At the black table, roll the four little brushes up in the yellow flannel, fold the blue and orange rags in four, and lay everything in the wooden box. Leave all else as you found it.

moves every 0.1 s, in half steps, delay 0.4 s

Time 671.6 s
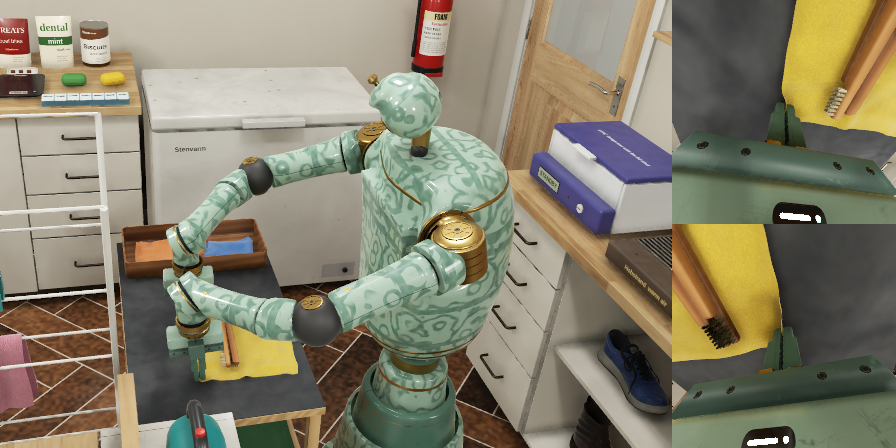C531 R437788613504600501402504481002e468724675 L449788561507600502597493522002e508719526

hold
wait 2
R503492500500500500490 L502494501500500500490
R503484500500498500500 L503486502499500502500
R504478501 L504480501
R506476502500498500500 L504478501499500502500
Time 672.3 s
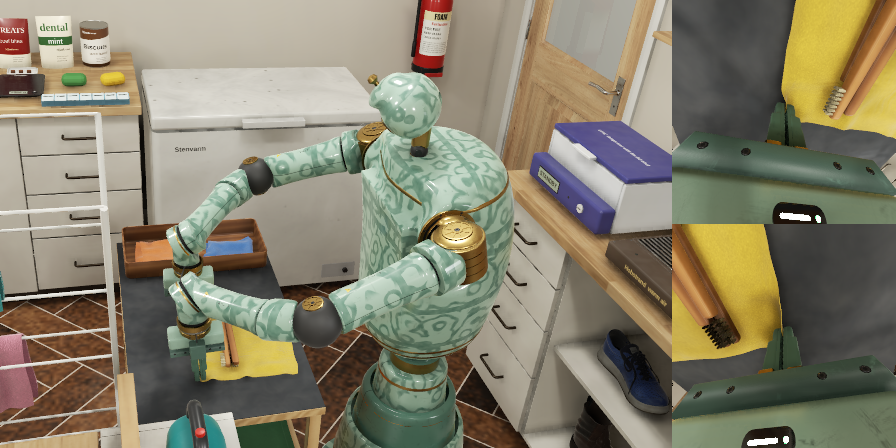C531 R437788613504600501402504481002e468724675 L450788561507600502597493523002e508719525

R508474503 L506476502500500503500
R510474503499500502500 L508476503499500504500
R512472504499500504500 L510478503499500504500
R517474504498500506500 L514480505498500503500
R519476504498500506500 L515480503498500506500
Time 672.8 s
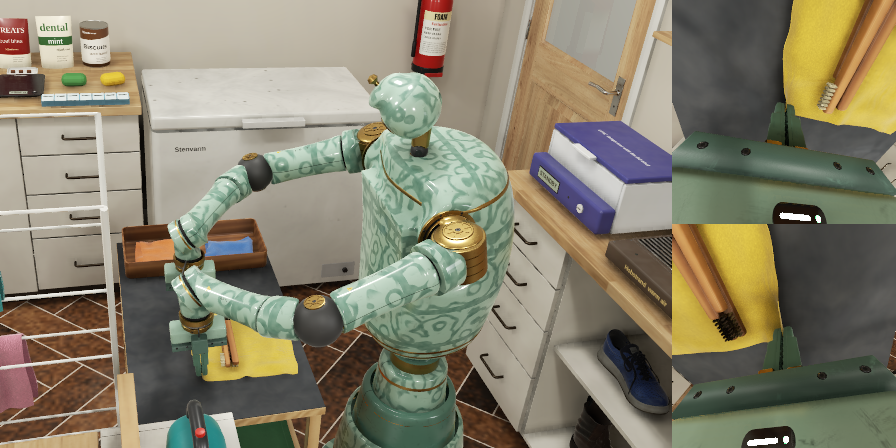C531 R438784613504600501402504480002e468722676 L450784561505600502597494523002e509717524

R521478505498500506500 L517480504497500508500
R523480506497500508500 L518484506497500508500
R524482507497500510500 L520488507497500510500
R527486507496500512500 L521490505496500512500
R527490507496500517500 L521490505497500515500
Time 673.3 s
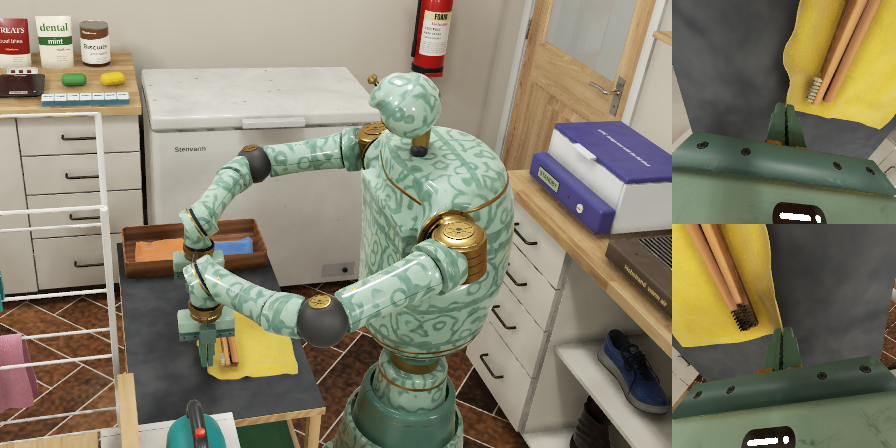C531 R442777614499600499402499480002e467719681 L453778562500600500597500523002e511714519

R527494507494498518500 L521492505496500519500
R527496507494500523500 L523494506494500523500e516492477
R525500506493500524500 L523500506493500524500
R525502506493500524500 L521502505493500524500
R525506506493500524500 L521506505491500526500
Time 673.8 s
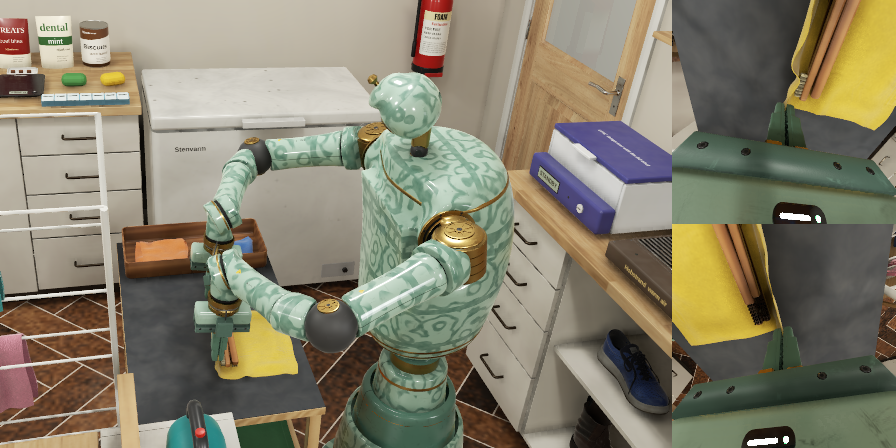C531 R448773616486599496403486480002e467717688 L459776563488599497597512523002e514712514

R523508506493500527500 L520508507491500526500
R521512505492500529500 L520508507492500529500
R521516505493500527500 L518510506492500529500
R518516506493500524500 L517512504493502527500
R514516505493500524500 L512510504494500525500
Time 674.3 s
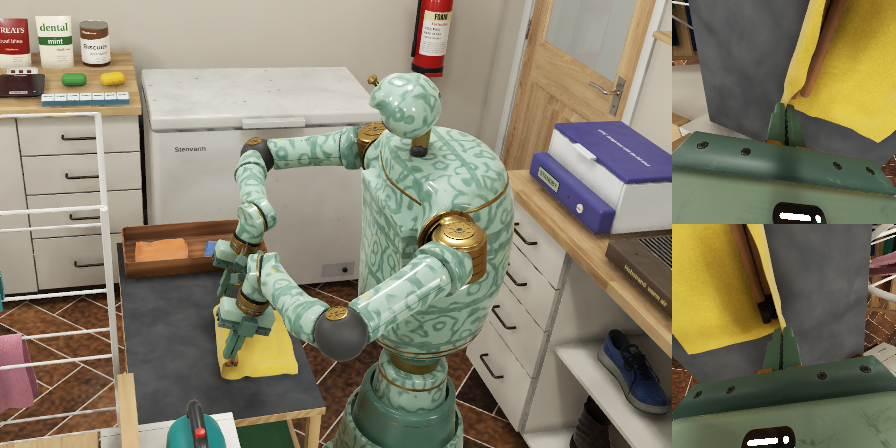C531 R455774617465593490409463481002e469719694 L464776565465593490591536521002e518712509

R510516503494500523500 L510510503494500523500
R509512501494500518500 L508508503493500520500
R506510502496500517500 L506506502496500517500
R506508502497500515500 L504504501495500514500
R506506502496500512500 L503504500496500512500
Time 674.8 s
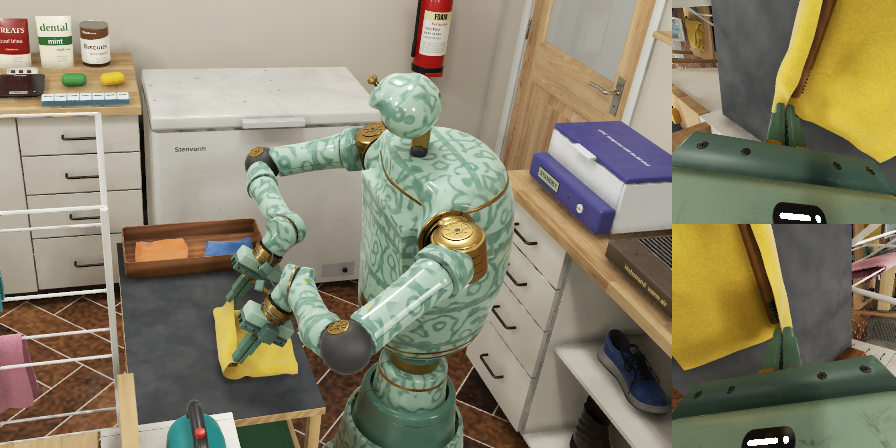C531 R459779619444581484420442485002e471726696 L468779566444581484579558518002e521718508

R504506501496500509500 L503502502497500510500
hold
L502500501
hold
hold
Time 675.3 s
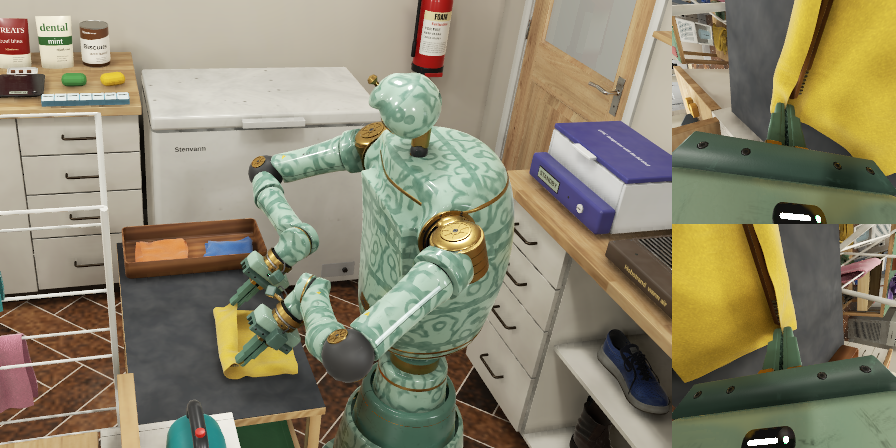C531 R461781619433572481429431487002e474732696 L469781566433572481570569515002e522724509

R502500501
R502502501 L503500500
R503502502500500503500 L506502499499500502500
R503504502 L506502499
L506502499500500503500
R502502501499500502500
R502502501 L504500501499500502500
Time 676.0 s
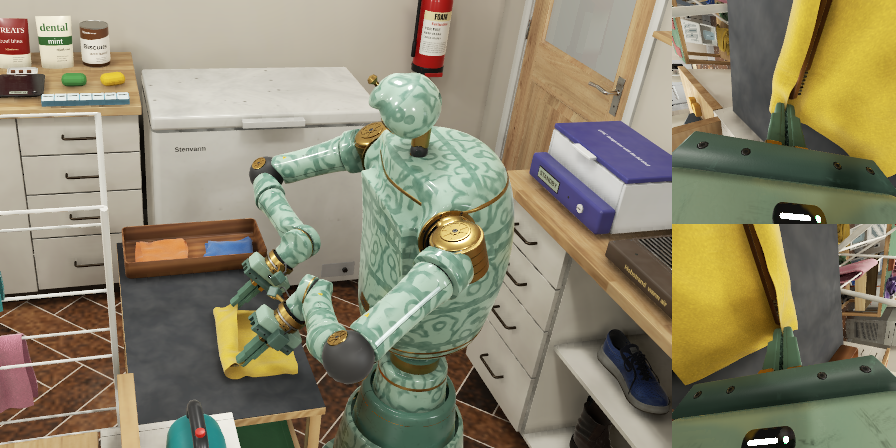C531 R461782619432571481430430488002e475733697 L470781566432571481569570515002e523725509

R503502502 L504500501
R502502501
hold
hold
hold
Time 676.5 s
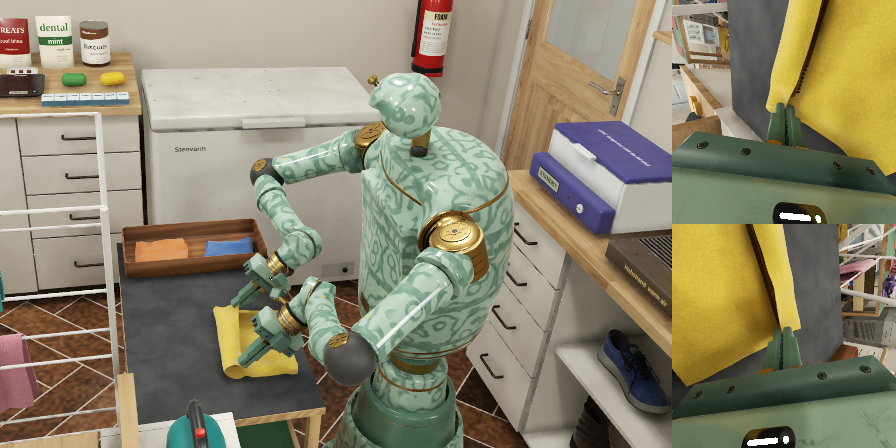C531 R462783619431570480431429488002e475734697 L471781566431570480568572515002e523726509

R500498500500500500512 L500498500500500500512
hold
hold
hold
hold
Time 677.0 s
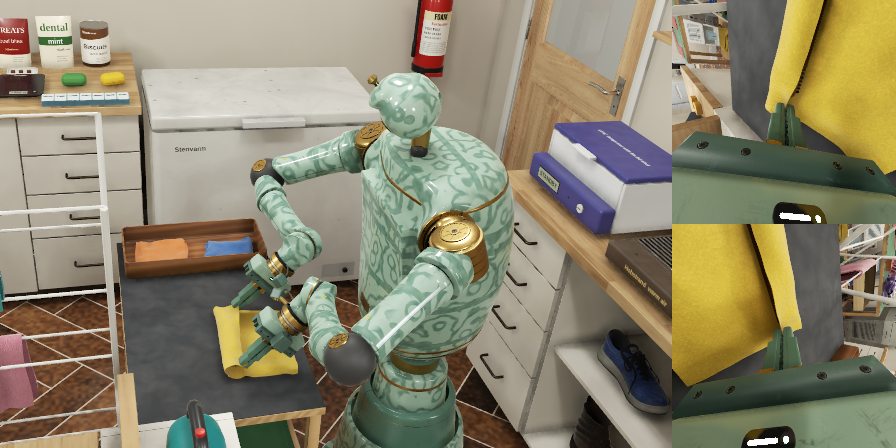C531 R462783619431570480431429488004e475734697 L471781566431570480568572514003e523726509

hold
R504498501 L503498500
R506498502 L504498501
R508496503501500498500 L509496501501500498500
R511492505501500496500 L512494504502500497500
R514490505501500496500 L515490503501500496500
R517490504501500496500 L518490503501500496500
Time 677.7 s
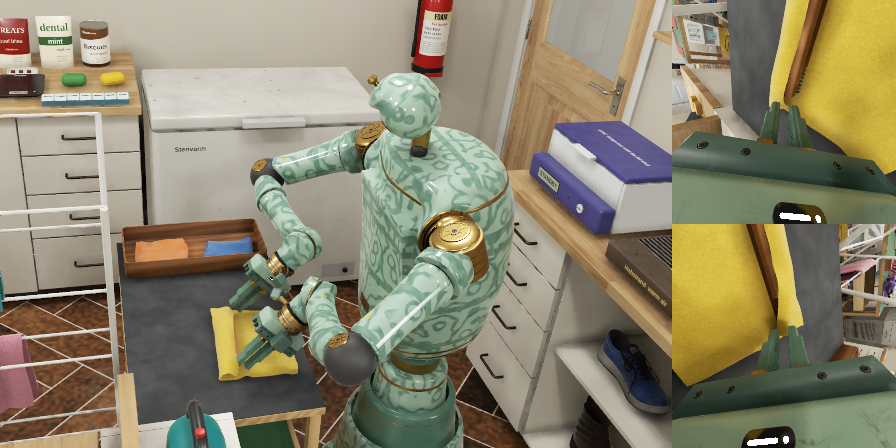C531 R462783619431570481431429488014e475734697 L471781566431570480568572514014e523726509

R518490506502500494500 L518490503502500494500
R518490506502500494500 L518492503502500494500
R517492504503500492500 L518492503500500493500
R517492504504500491500 L519492504503500490500
R518490503504500488500 L518494506505500486500e495482497
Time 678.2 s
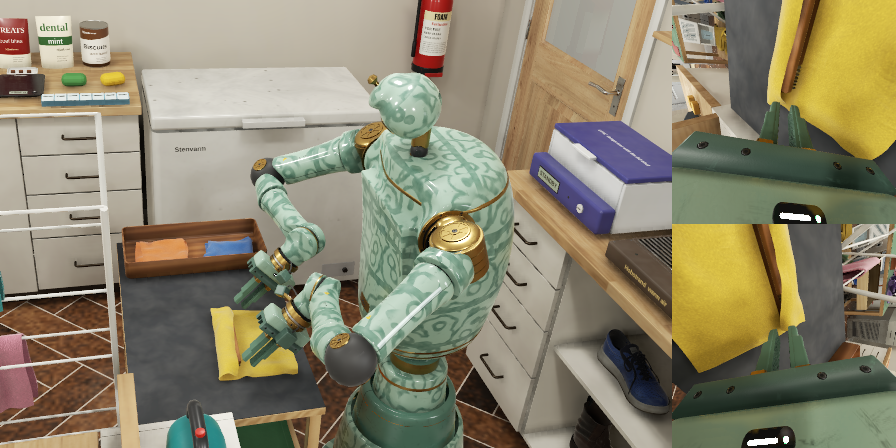C531 R465781620434572481429431487014e475734697 L474780567433572481570569515014e524725508

R519490501504500483500 L521494505504500483500
R519492501505500479500 L521494505504500481500
R519492501506500477500 L524494505506500477500
R520492500506500477500 L524494505507500476500
R520492500506500477500 L522494503506500477500
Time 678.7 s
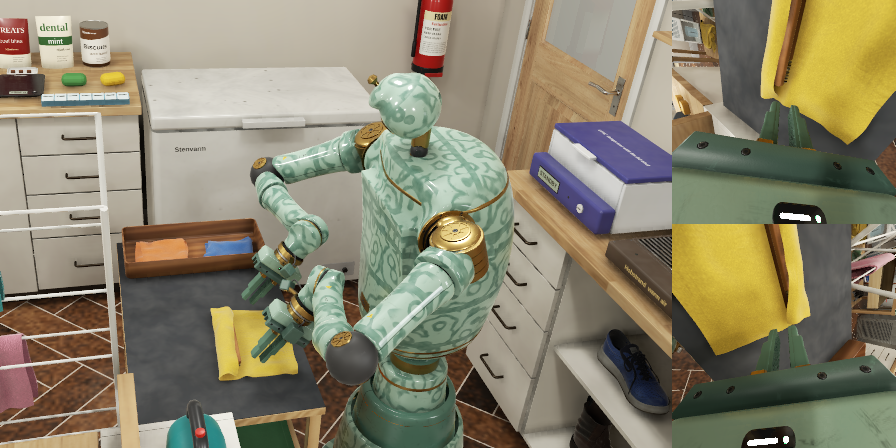C531 R470779622441579483422439485014e474733697 L480778568441579484577561517014e523722507

R519492501506500477500 L519494504506500477500
R516494502508500479500 L518496506505500479500
R513494499507500483500 L515496503506500482500
R513496499505500486500 L512496501505500486500
R508496499501500491500 L509498501501500491500
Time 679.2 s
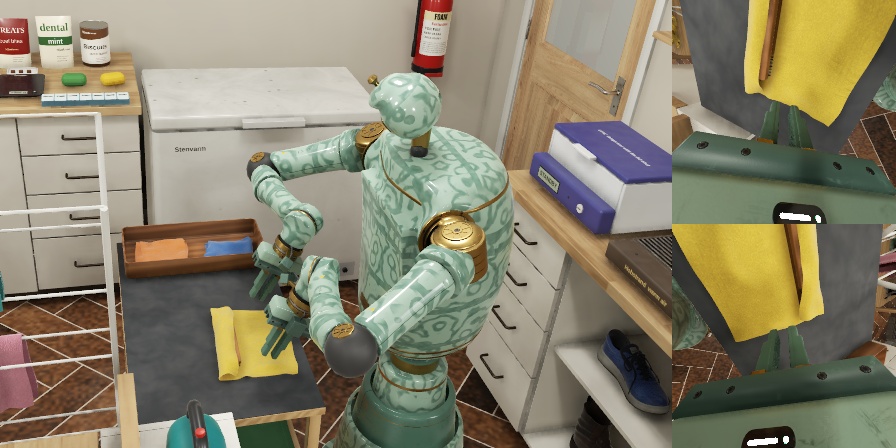C531 R475777622459590488411457482014e472728696 L485776569458590488588543520014e523717505

L505498503501500496500
hold
hold
hold
R506502499502500497515 L504502501500500497515
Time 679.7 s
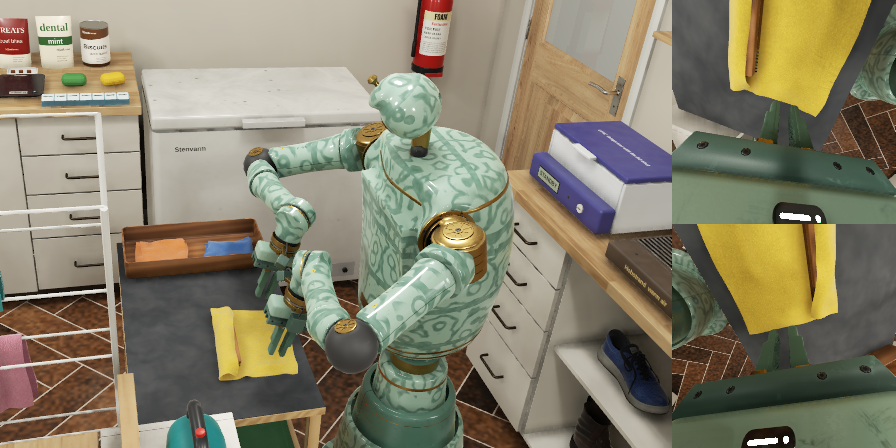C531 R478775621470595491407469481014e471726694 L489776570470595492593531521014e523715505

R510506500503498492500 L509506501500502493500
R514508498504498488500 L513508502503504490500
R515508496505498486500 L516508502503506485500
R516508494505500486500 L518508503503506485500
R516510494503500485500 L515510503503506485500
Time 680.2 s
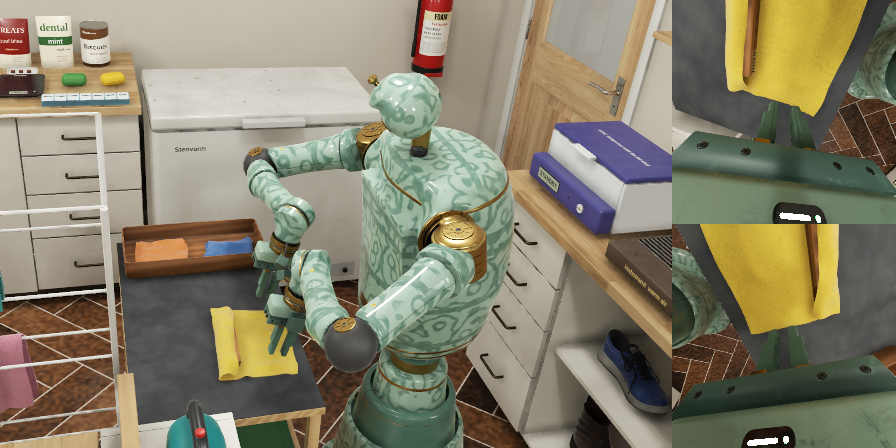C531 R479776621473596492406472480029e471726694 L489776570473596492594528521029e522715505

R515512496502498487500 L512510504502504487500
R511512498504498488500 L510510503504504488500
R508512499504500491500 L510512503503504490500
R508512499503500492500 L507512500501502491500
R507512497501500491500 L507512500501500491500
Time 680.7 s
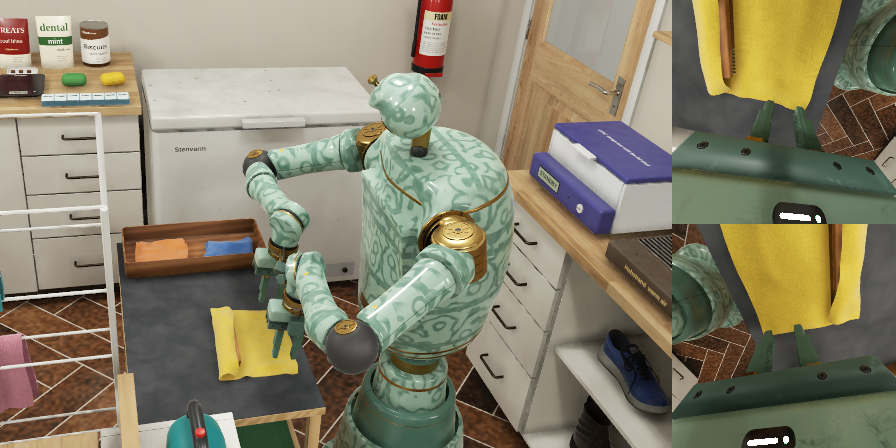C531 R483779620486599496403486478029e471727692 L493779571485599496597515517029e523716505

R506512499501500491500 L506514502503502492500
R506514499503500492500 L504514501503502492500
R506512499502500494500 L504512501502500494500
R503510500501500496500 L504510501501500496500
R502508501501500496500 L504508501501500496500
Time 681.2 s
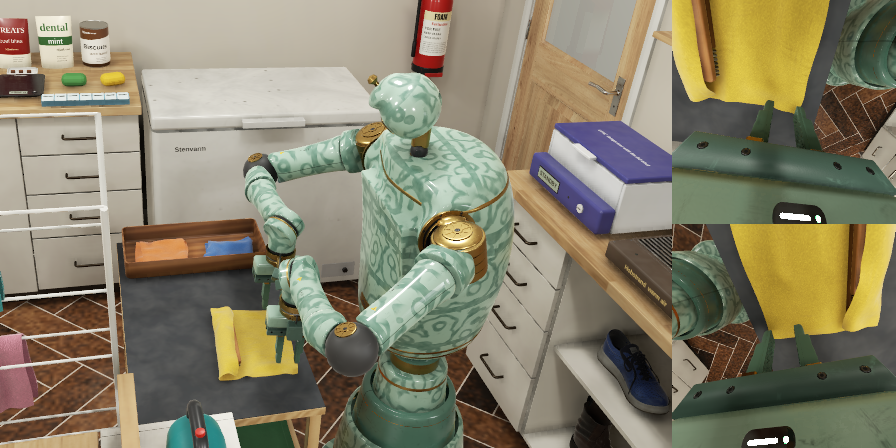C531 R484782620494600498403494478029e471728691 L495782571494600498599507515029e523717505

R502504501501500498500
hold
hold
hold
R501504498 L500504500
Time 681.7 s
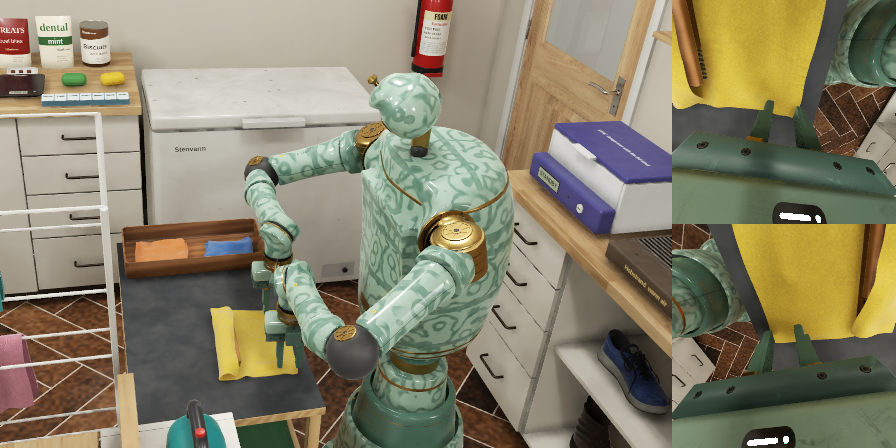C531 R485785620499600499403499478029e472730690 L496785571499600500599501515029e524719506

R501508498 L500508500
R502512501 L500510500
R502512501 L502510501
R500510500 L502510501
R500508500 L500508500
hold
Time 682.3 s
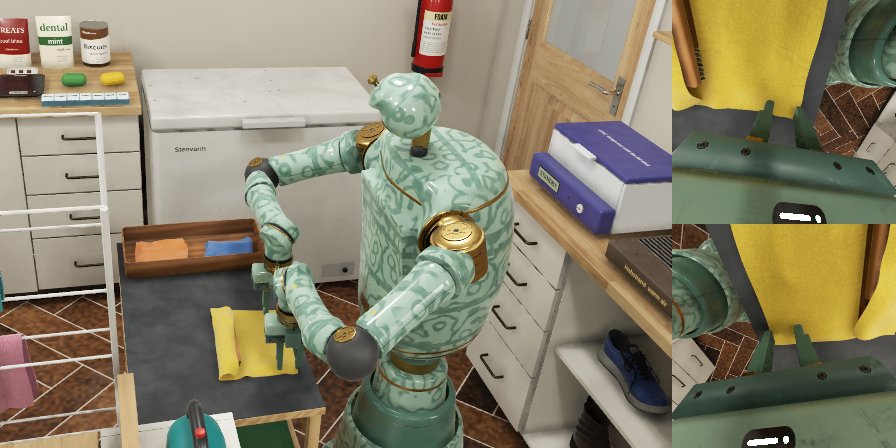C531 R485786619499600500403499478029e472731690 L496786571499600500599501515029e524720506

hold
L500502500
hold
R500500500500500500497 L500502500500500500497
hold
R500500500500500500497 L498502499500500500497
hold
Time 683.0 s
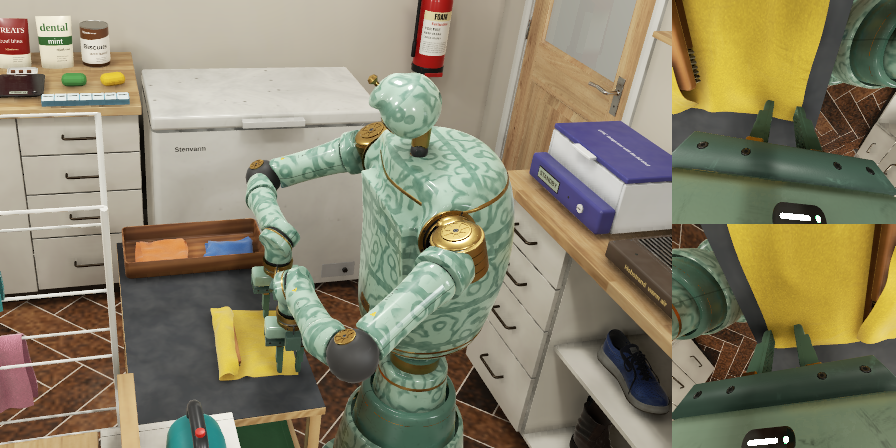C531 R485788619499600500403499478029e473732690 L496788571499600500599501515029e524721506

R498500499500500500497 L500502500500500500497
hold
R500500500500500500497 L500502500500500500497
hold
R500500500500500500497 L500502500500500500497
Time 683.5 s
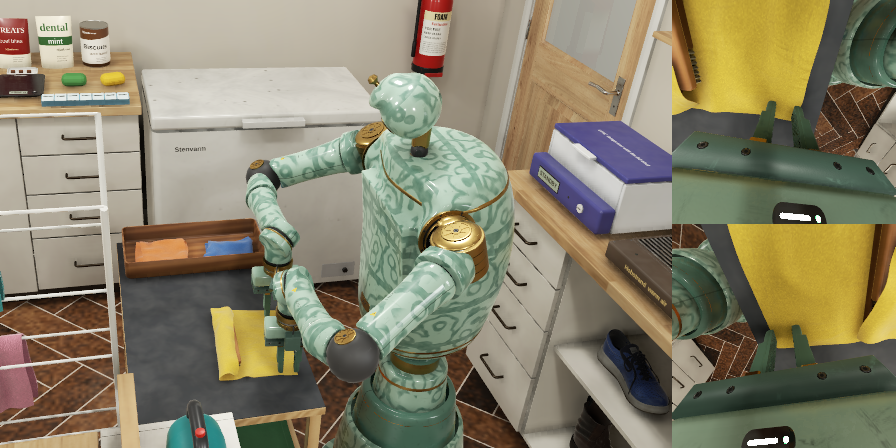C531 R485788619499600500403499478020e473733690 L496788571499600500599501514021e524721506

hold
R500500500500500500497 L500502500500500500497
hold
R500500500500500500497 L503502500499500502497
hold
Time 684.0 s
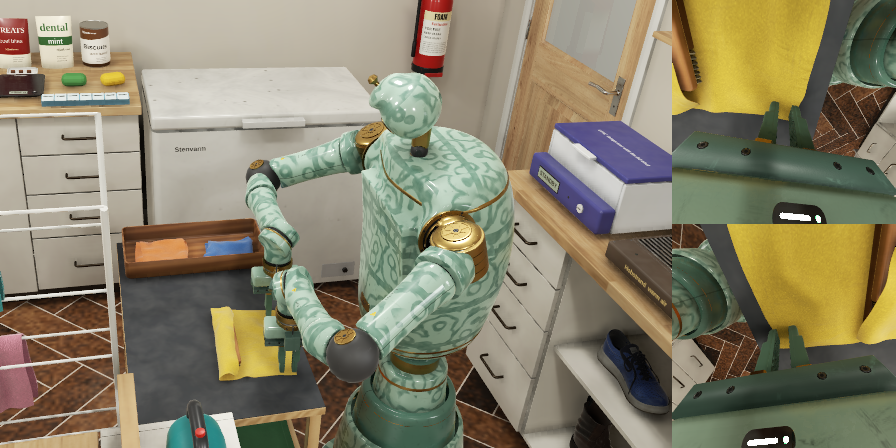C531 R485788619499600500403499478015e473732690 L496788571499600500599501514016e524721506

R500500500499500502497 L500502500500500500497
hold
R500500500500500500500 L500502500500500500497
hold
hold
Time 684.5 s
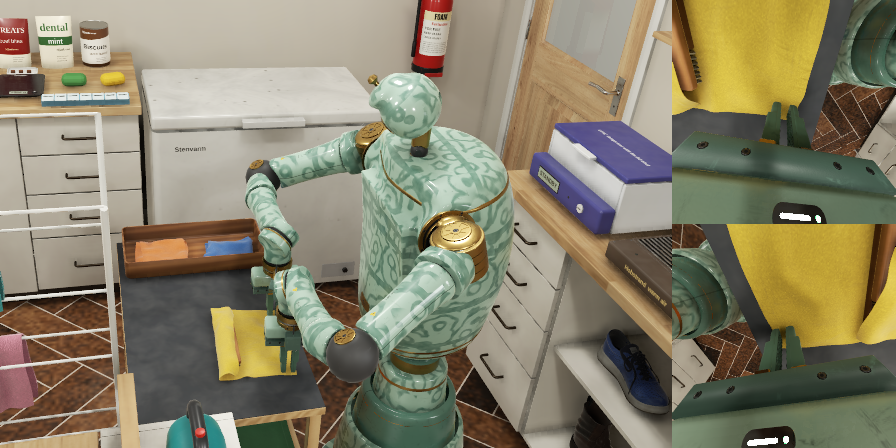C531 R485788619499600499403499478000e473733690 L496788571498600499599502514005e524721506

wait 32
L498502499
R498500499
R497500500 L496502499
R496500499
R496500499 L494502498
R496500499
L494502498
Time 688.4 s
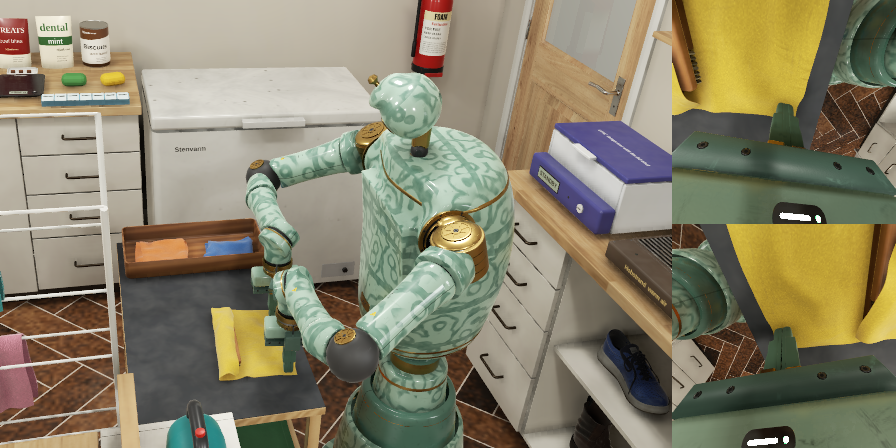C531 R485788619499600499403499478000e473732690 L496788571499600500599501514000e524721506

R497500498
L496502499
R497500500 L496502499
R497500500
L496502499
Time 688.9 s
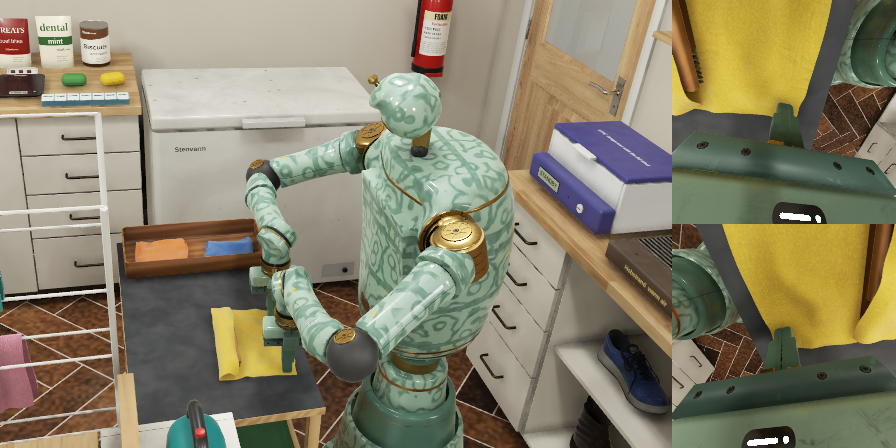C531 R484788619499600499403499478000e473732690 L495788571499600500599501514000e524721506

hold
hold
hold
hold
hold
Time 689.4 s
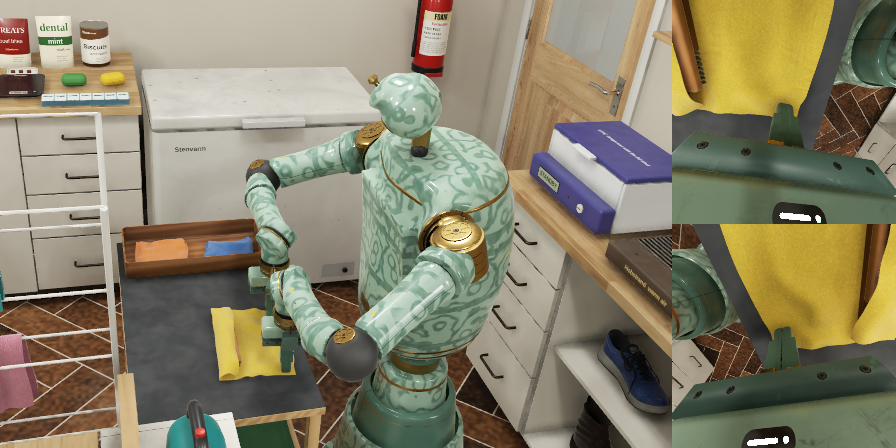C531 R484788619499600499403499478000e473732690 L494788571499600500599501514000e524721506

R498502499
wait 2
R498498499 L498498499
R497494500 L498494499
R499490502 L498490499
R499488502 L500488500
R497490500 L497490500
R497492500 L496494499
hold
R500498500
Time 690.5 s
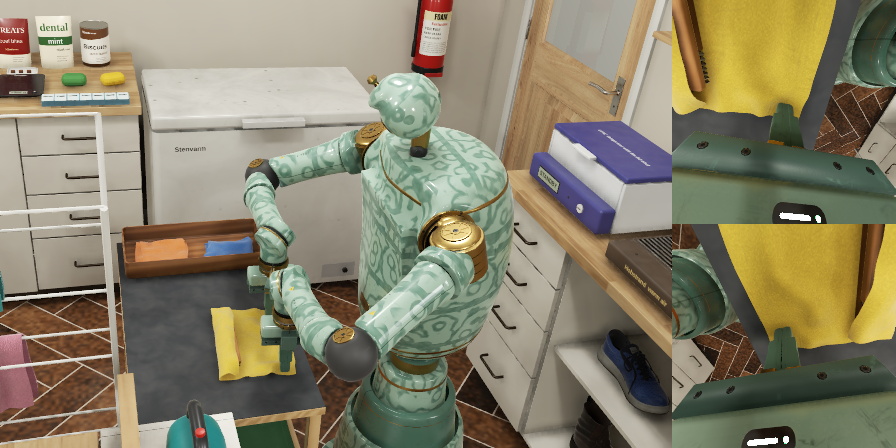C531 R483787619499600499403499478000e472731690 L494787571499600499599502514000e523720506

hold
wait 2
R500498500500500500540 L500500500500500500540
R500498500500500500540 L500500500500500500540
R497500500500500500527 L497498500500500500537
R496500499 L496498499
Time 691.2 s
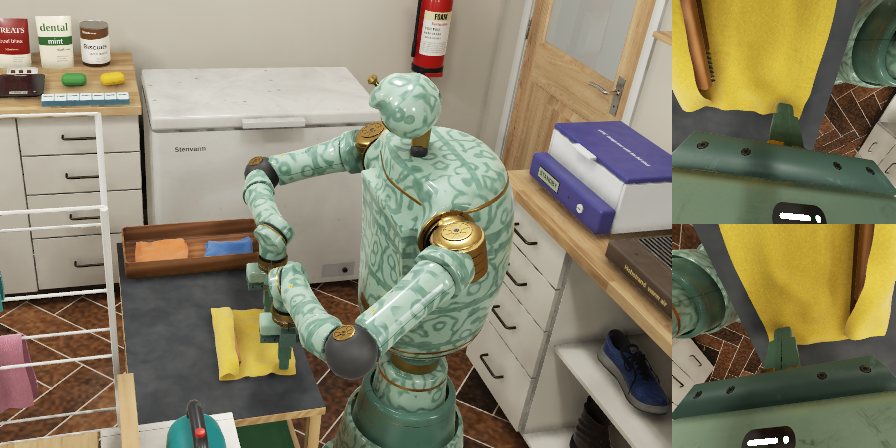C531 R482786619499600499403499478000e472730690 L493786571499600500599502514000e523720506

R496500499
L498500499
R497500500 L498500499
L498500499
hold
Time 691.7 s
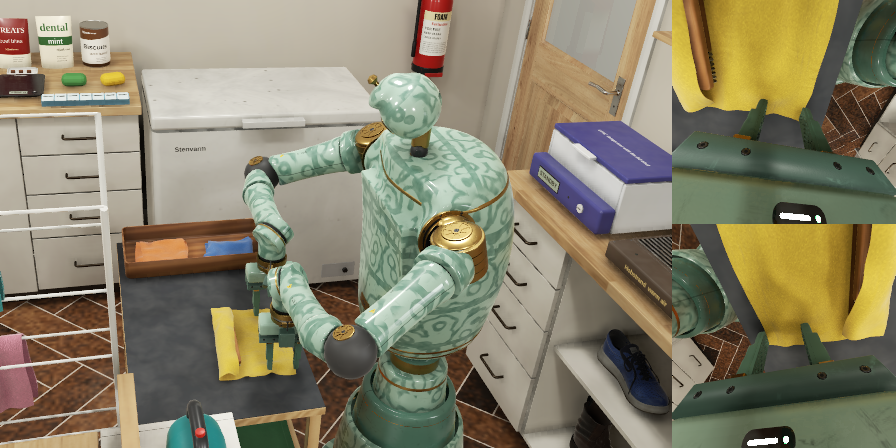C531 R482786619499600499403499478046e472730690 L492786571499600499599501514046e523720506

R500498500
hold
hold
R502502501 L500502500
R502506501 L500504503
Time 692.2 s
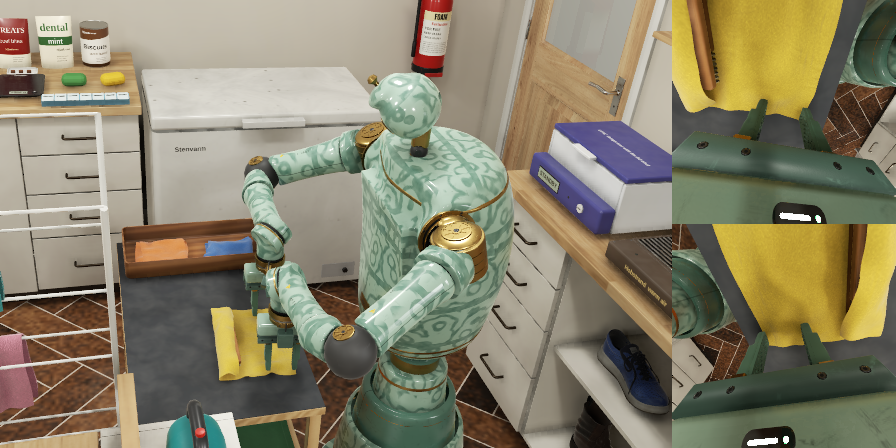C531 R481786619499600499403499478046e472730690 L492786570499600500599501514046e523720506

R502508501 L500506503
R500508503 L502508501
R500508503 L502508501
R499508502 L502508501
R500506500 L502506501
R502504501 L502506501
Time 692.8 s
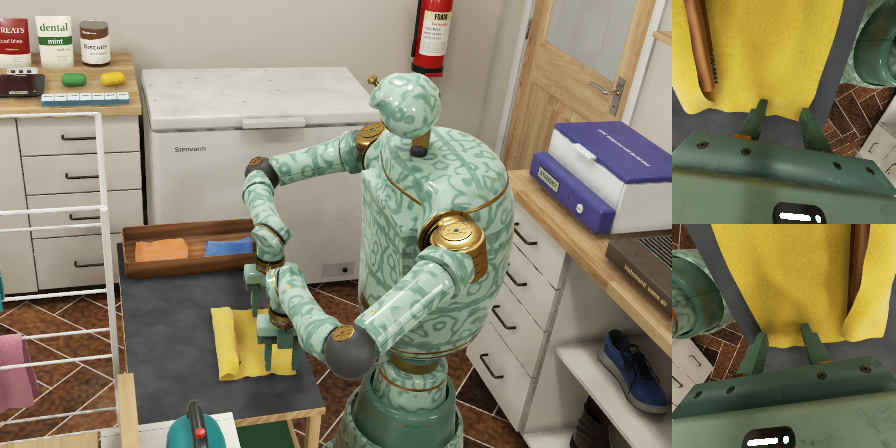C531 R481787619499600499403499478046e472731691 L492787571499600499599501514046e523720507

hold
hold
R500504500500500500493 L499506502500500500493
R497504500 L497506500
R496504499499500502493 L496506499500500503493
R493504500500500503493 L494506498500498503493
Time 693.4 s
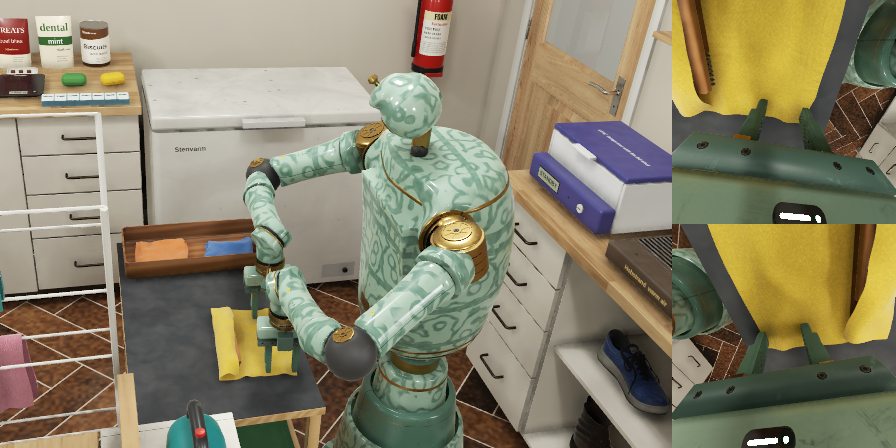C531 R481788619499600499403499478046e473732691 L492788571499600500599501514046e523721507

R491504499
R491504499499500502497 L491506499
hold
L494506498499500502497
L494506498499500502496
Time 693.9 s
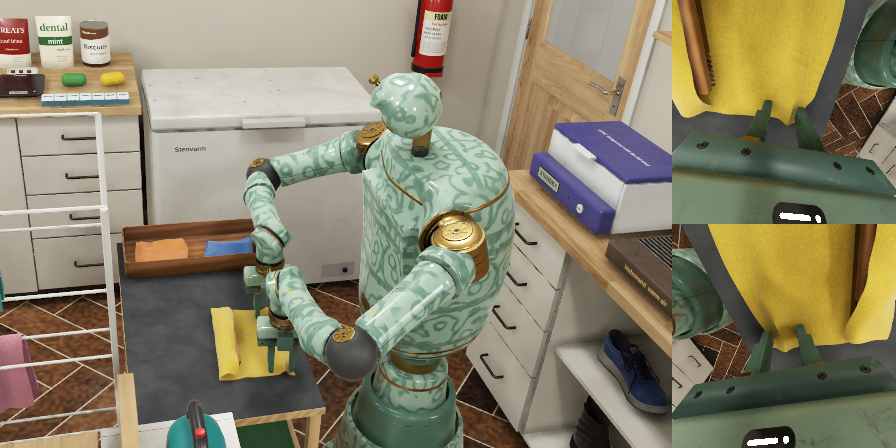C531 R481788619499600500403499477033e473732691 L492788571499600500599501514034e523721507

hold
R496504499500500503493 L497506498499500502493
L496504499500500503500
R496502499499500504493 L496504499499500504493
Re505510503 L494504498
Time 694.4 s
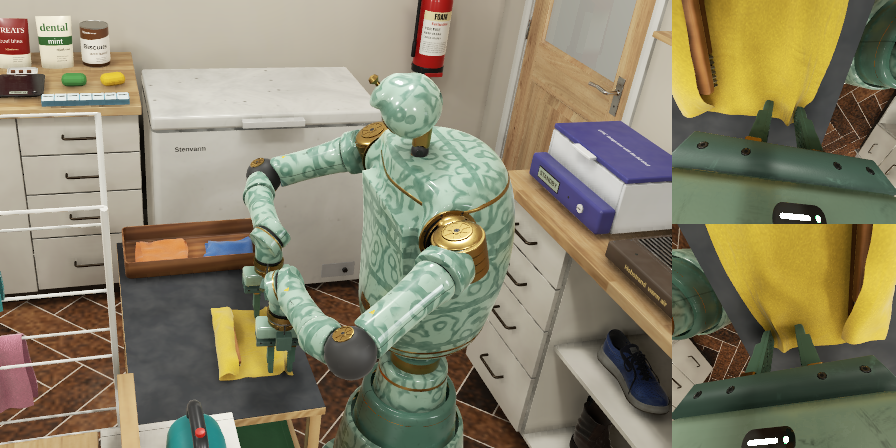C531 R480788619499600499403499477031e473732691 L491788571499600500599501515030e523721507

R496502499499500504493 L494504498499500504493
R493502500499500504500 L492502497498500506500
R494502498499500504496 L492502497498500506496
R496502499
R496500499499500502497 L496502499499500502497
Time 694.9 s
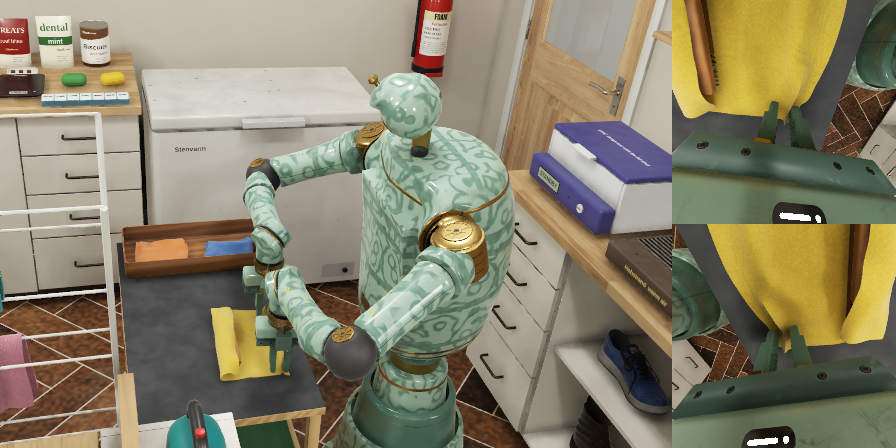C531 R480788619498600499403497477018e473732691 L491788571498600499599502515018e523721507

hold
hold
hold
hold
hold
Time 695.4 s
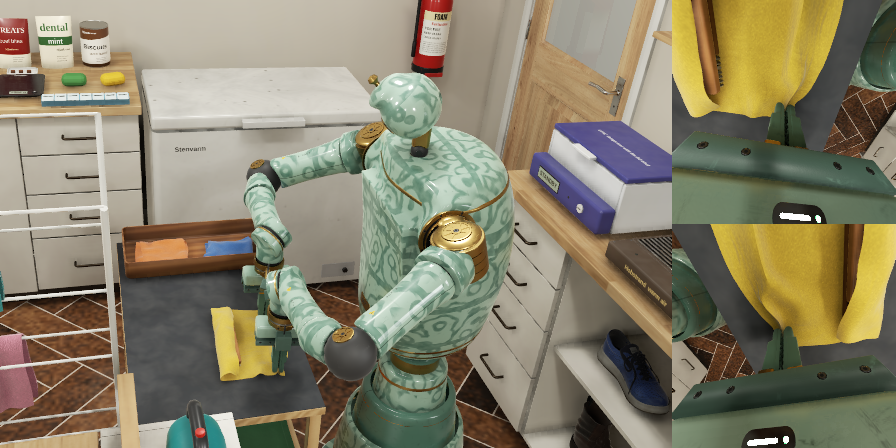C531 R479788619495600499403495477002e473733691 L490788571495600499599505514002e523721507

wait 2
R498494499 L498494499
R497488500499500502500 L500488500
R497484500 L503482500500498503500
R497482500 L503480500
R497480498500500503500 L500478500499500502500
R494480498499500504500 L498478499499498502500
R496480499499500504500 L497478498498498503500
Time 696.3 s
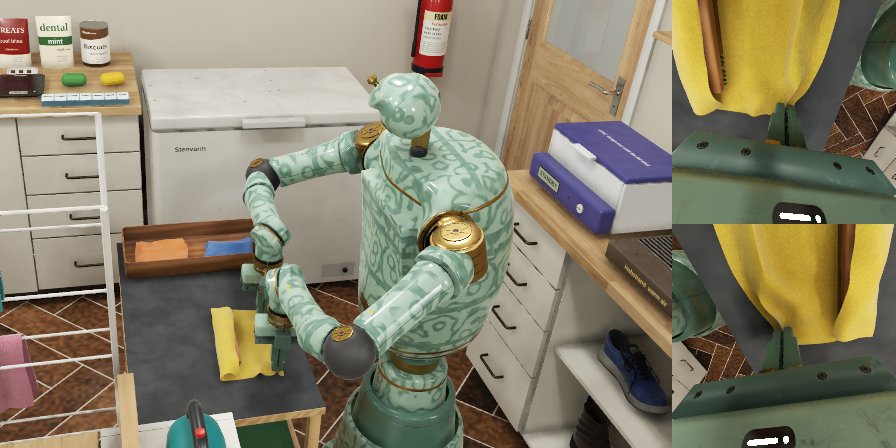C531 R478786619494600498403494477002e472732691 L490786570494600499599506515002e523720507

R496480499 L497478498499500504500
R494480498500500503500 L496478499
R492480497499500502500 L492478497499498502500
R490480497 L490478497
R487480498 L487476498501498498500
